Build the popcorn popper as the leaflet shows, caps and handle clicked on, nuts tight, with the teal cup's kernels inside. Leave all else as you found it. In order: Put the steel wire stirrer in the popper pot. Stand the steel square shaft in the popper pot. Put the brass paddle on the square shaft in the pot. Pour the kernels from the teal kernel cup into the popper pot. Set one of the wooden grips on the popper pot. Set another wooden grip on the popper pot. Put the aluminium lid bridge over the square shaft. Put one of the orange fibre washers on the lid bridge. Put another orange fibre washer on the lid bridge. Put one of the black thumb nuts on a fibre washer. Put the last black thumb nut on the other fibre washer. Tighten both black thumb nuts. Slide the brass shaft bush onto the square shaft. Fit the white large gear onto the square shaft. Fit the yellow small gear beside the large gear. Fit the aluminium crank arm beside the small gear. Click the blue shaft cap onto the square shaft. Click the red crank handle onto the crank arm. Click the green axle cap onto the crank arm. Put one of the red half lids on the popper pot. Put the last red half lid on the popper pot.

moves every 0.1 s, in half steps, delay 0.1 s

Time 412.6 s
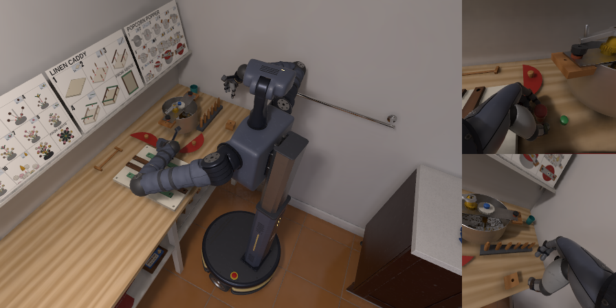C548 R517744578500600500456500590045t515517624i524577625m506577625r490540566l479539559e604707585 L434805531520581556594501466024t515481624i515426625m506457574r490460566l479460559e428748420

L513468525523504486500e502504492
L512470526527502484500e504508493
L512484526527502484500
L511502523524502484500
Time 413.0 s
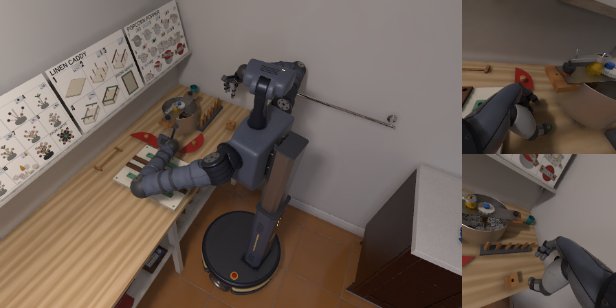C548 R517744578499600500456500590045t515517624i524577625m506577625r490540566l479539559e604707585 L437798537529567568593496464024t515481624i515426625m506457574r490460566l479460559e429749418

L511514521520502487500
L508518517515502491500
L505518510510502495500
L504522505506500494500
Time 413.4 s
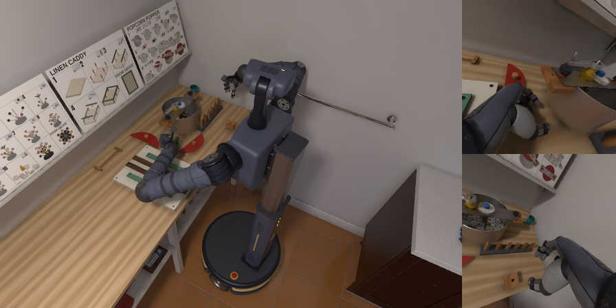C548 R517744578499600500456500590045t515517624i524577625m506577625r490540566l479539559e604707585 L439799541535555576592494461024t515481624i515426625m506457574r490460565l479461559e433756418

L505524503r500499501l500501501
hold
Lr500499502
hold
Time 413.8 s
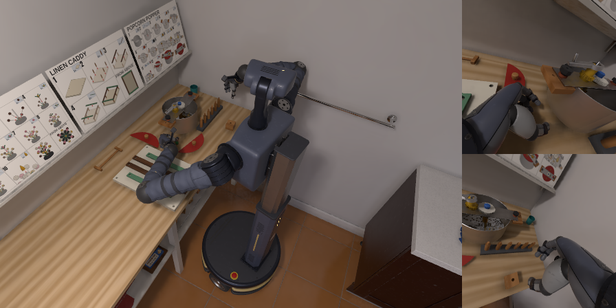C548 R518744577499600500456500590045t515517624i524577625m506577625r490540566l479539559e604707585 L438800541535555576592494462024t515481624i515426625m506457574r490460565l479461559e433757418

Lr500500501
Lt500502501i500497501m500500503l500499501
Lt500511502i501488502m499500516
Lt500521501i504478501m499483539
